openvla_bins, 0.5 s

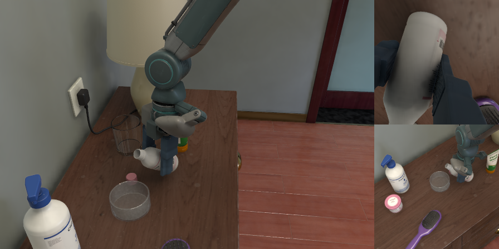R -52 101 784, -6 88 48, 73 37 -58, 45. Camera 1391, -2 -83 -56

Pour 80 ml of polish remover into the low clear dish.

134 139 139 160 142 105 122
